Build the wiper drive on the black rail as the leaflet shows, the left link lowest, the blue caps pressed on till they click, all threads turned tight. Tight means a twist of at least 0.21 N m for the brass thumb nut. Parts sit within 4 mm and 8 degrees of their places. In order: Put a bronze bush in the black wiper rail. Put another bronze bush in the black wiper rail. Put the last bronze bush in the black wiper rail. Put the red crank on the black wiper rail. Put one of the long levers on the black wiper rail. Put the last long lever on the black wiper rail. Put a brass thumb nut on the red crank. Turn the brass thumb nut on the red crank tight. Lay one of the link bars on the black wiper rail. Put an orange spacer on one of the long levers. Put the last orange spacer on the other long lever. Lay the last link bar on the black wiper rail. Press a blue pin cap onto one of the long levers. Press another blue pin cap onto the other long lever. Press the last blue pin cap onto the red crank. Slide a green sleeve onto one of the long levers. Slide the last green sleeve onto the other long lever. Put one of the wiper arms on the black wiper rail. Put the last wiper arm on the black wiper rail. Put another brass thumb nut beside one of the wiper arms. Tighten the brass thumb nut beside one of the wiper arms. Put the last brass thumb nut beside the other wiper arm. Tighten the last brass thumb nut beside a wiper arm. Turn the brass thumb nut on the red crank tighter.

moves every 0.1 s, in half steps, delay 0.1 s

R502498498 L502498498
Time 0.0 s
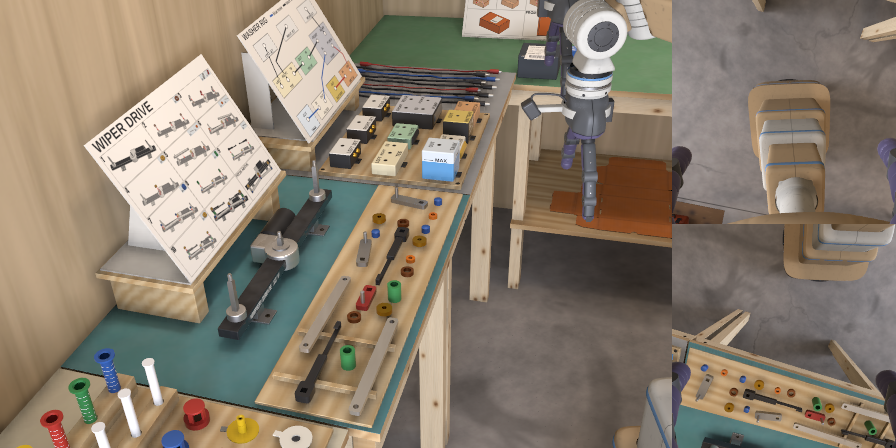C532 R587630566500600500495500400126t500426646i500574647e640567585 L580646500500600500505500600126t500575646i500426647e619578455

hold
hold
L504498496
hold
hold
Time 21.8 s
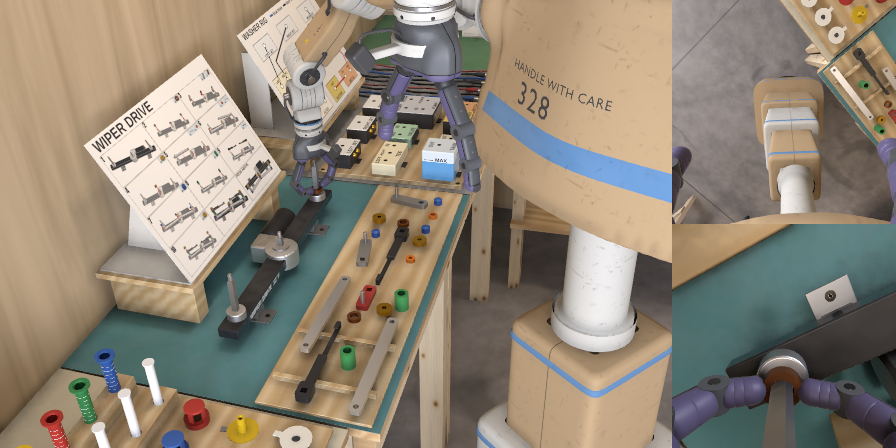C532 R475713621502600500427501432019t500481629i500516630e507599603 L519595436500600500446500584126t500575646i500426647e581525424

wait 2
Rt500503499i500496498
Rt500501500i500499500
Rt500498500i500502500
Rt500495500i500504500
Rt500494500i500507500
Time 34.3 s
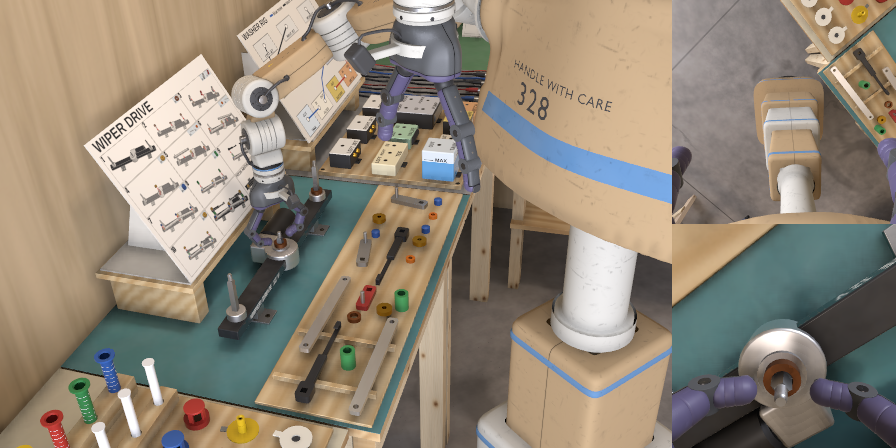C532 R459709571502600500418501443032t500475629i500524630e498610592 L519595436500600500446500584126t500575646i500426647e581525424

R538488456500462500500
R551506440498450500500t500500501
R559514430498442500500t500499501i500501501
R563516429498438500500
R563516429500438500500e493526478
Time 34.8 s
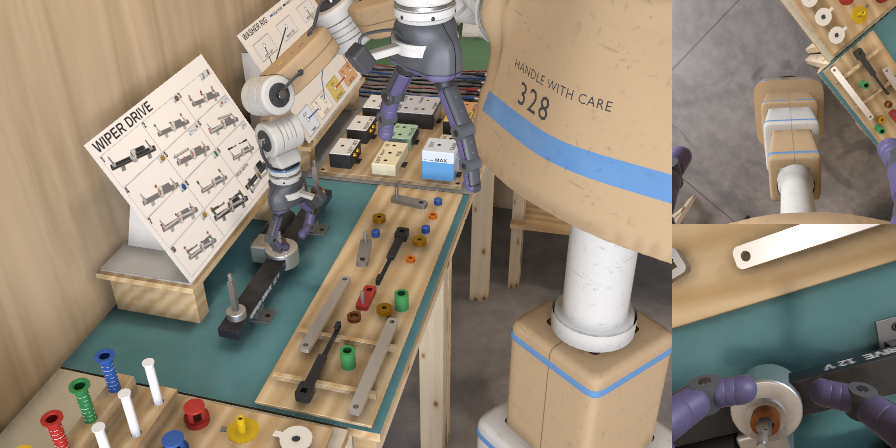C532 R468707559501600500443501418033t500475630i500524630e499610593 L519595436500600500446500584126t500575646i500426647e581525424

R563518427500438500500i500501500
R561516427498438502500
R561516429498438500500
R559516430500440500500
R555520436500446500500
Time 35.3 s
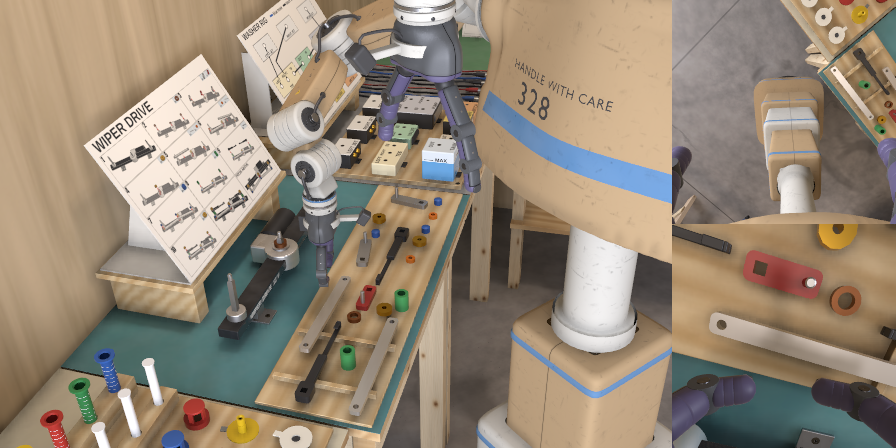C532 R484712540500600500497500400035t500474630i500525631e498618586 L519595436500600500446500584126t500575646i500426647e581525424

R544522450500458502500
R532518465500470502500
R521512479500482500500
R510506490500492500500
R506500496
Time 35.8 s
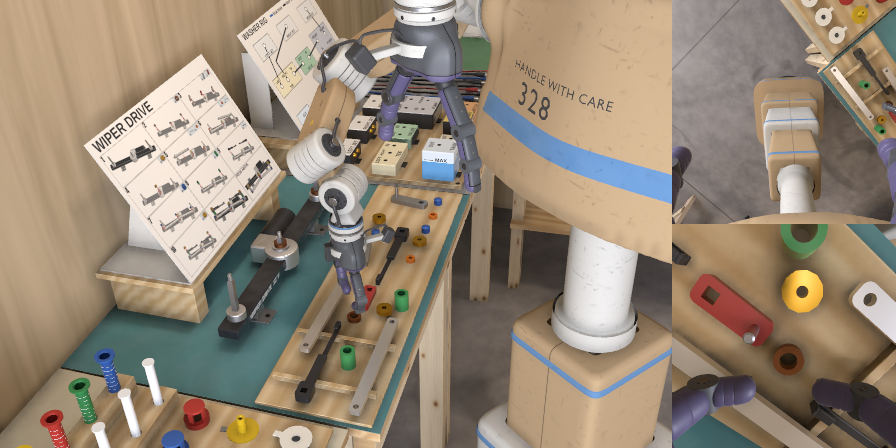C532 R494717528500600500532500405035t500474630i500525631e498627577 L519595436500600500446500584126t500575646i500426647e581525424

hold
hold
R502508500
R502520500
R502532500
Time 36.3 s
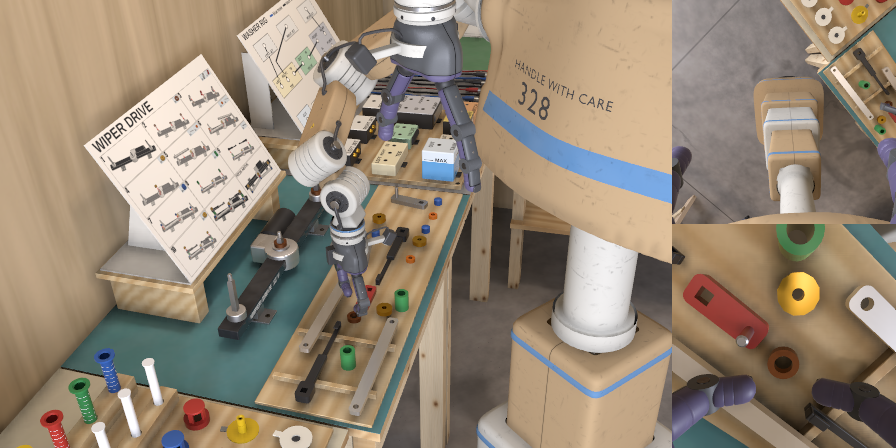C532 R494719527500600500533500405035t500474630i500525631e498628577 L519595436500600500446500584126t500575646i500426647e581525424

R502536500
R504530500
R504518500
hold
R502500500
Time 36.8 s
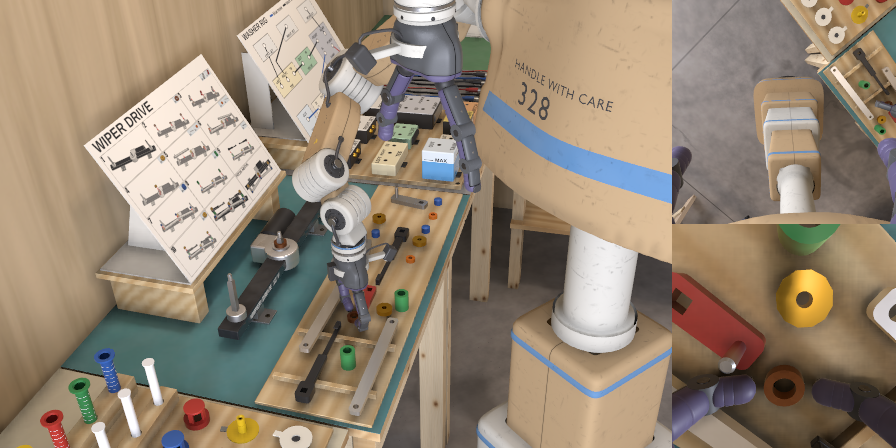C532 R494727528500600500533500406035t500474630i500525631e500631575 L519595436500600500446500584126t500575646i500426647e581525424

hold
Rt500505500i500495500
hold
hold
Rt500502500i500495500
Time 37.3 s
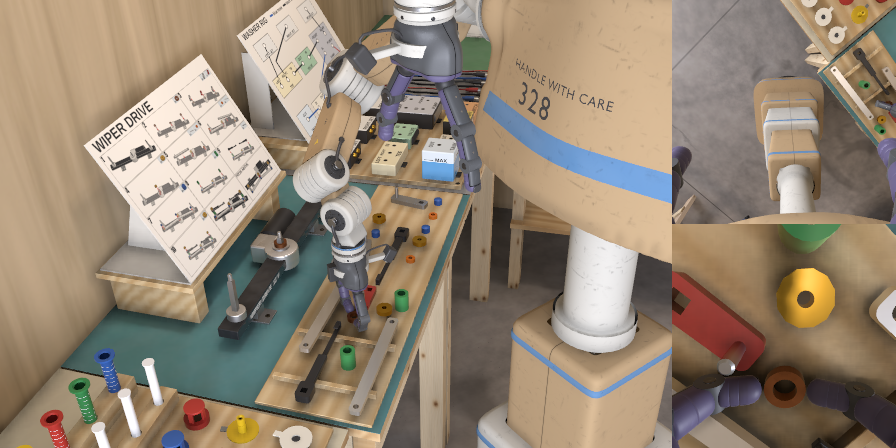C532 R494727528500600500533500405027t500478630i500521630e500631575 L519595436500600500446500584126t500575646i500426647e581525424

R504498498t500502500
Rt500502500i500498500
Rt500499499i500498499
Rt500502498i500495497
Rt500504498i500492496
hold
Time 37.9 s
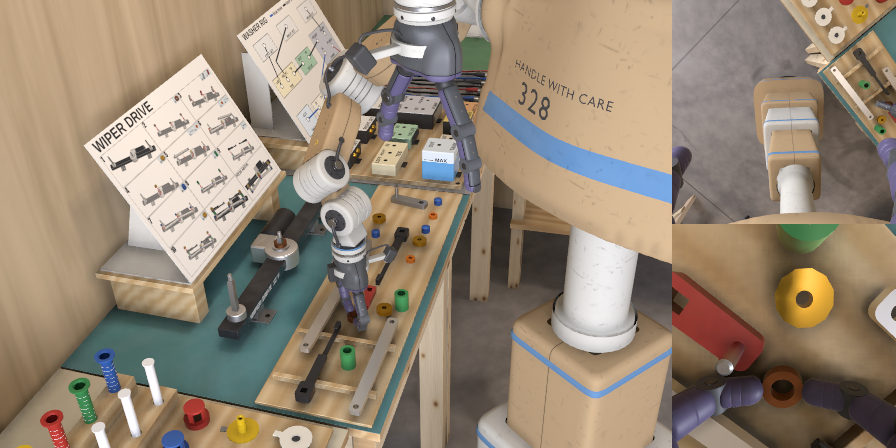C532 R494727527500600500533500405023t500479629i500518630e500631575 L519595436500600500446500584126t500575646i500426647e581525424

Rt500506498i500492497
Rt500505499i500494499
Ri500493498
R502494500
R502486500
